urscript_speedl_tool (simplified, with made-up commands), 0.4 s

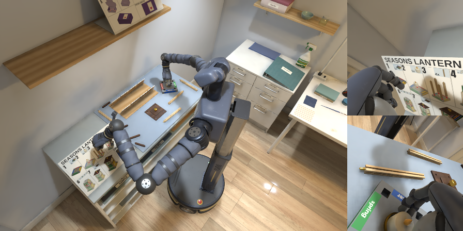R 12 1353 1385, -1 100 -1, 22 0 -98, 35, tips 15 20 125, 24 70 126, 6 71 125, -10 43 56, -22 42 51. L -348 1096 614, 0 100 0, 99 0 12, 54, tips 15 1 124, 15 -94 125, 6 -43 75, -10 -40 66, -21 -39 60. Base. Camera 1415, 3 79 61, 100 -4 0

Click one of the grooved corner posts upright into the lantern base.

right: speedl(in_tool([0.004, 0.012, -0.090, 0.00, 0.01, -0.06]), a=5)
right: rq_move(110)
right: set_thumb([0.000, -0.016, 0.000])
right: set_index([0.000, 0.025, 0.000])
right: set_middle([0.000, 0.023, 0.000])
right: set_ring([0.001, -0.006, 0.013])
right: set_little([0.001, -0.007, 0.010])
left: speedl(in_tool([0.000, 0.000, 0.000, 0.00, 0.00, 0.00]), a=5)
left: rq_move(112)
left: set_thumb([0.000, 0.000, 0.000])
left: set_index([0.000, 0.000, 0.000])
left: set_middle([0.000, 0.000, 0.000])
left: set_ring([0.000, 0.000, 0.000])
left: set_little([0.000, 0.000, 0.000])
set_base([0.000, 0.000, 0.000])
